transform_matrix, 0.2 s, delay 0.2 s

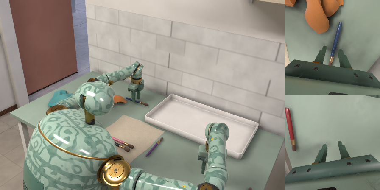R 528 -363 76, -1 1 -100, -60 80 2, 36. L 716 359 28, -1 0 -100, 95 30 -1, 40. Base. Camera -290 -861 972, 57 65 -50, 76 -65 2
right matrix: -0.803 -0.596 -0.013 0.528 -0.596 0.803 0.013 -0.363 0.003 0.018 -1.000 0.076; gripper: 0.036
left matrix: -0.297 0.955 -0.007 0.716 0.955 0.297 0.004 0.359 0.006 -0.006 -1.000 0.028; gripper: 0.040
base: 0.000 0.000 0.000

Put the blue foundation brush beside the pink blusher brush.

right matrix: -0.913 -0.408 -0.007 0.549 -0.408 0.913 0.003 -0.447 0.005 0.005 -1.000 0.072; gripper: 0.039
left matrix: -0.297 0.955 -0.008 0.716 0.955 0.297 0.005 0.359 0.007 -0.006 -1.000 0.027
